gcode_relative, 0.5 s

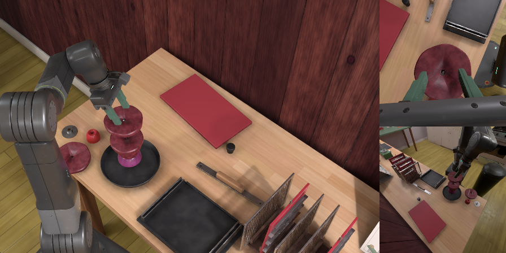R 422 101 277, 10 -32 -94, -95 -31 0, 55. Base. Camera -244 -587 1420, 51 34 -79, 56 -83 0

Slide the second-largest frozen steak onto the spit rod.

G91 G1 X2.5 Y-7.4 Z-11.4 A-6.6 B-2.3 C0.1 S55.1
